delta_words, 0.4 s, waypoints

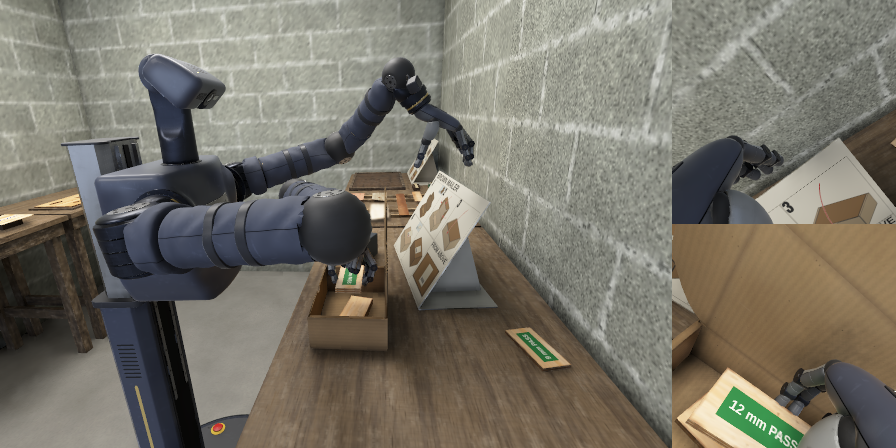R 16 364 729, 0 100 0, 99 0 -12, 51, tips 16 13 124, 24 80 126, 6 79 125, -10 43 56, -22 42 51. L 246 130 842, 0 100 0, -100 0 4, 96, tips 15 12 123, 21 -106 124, 4 -106 125, -13 -107 122, -28 -104 102. Base. Camera 475, -1 31 95, 100 4 0

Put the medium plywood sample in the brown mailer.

R left 1 down 40 close 15t500516498i500493499m500492499r500500500l500500500 L right 0 B500500500
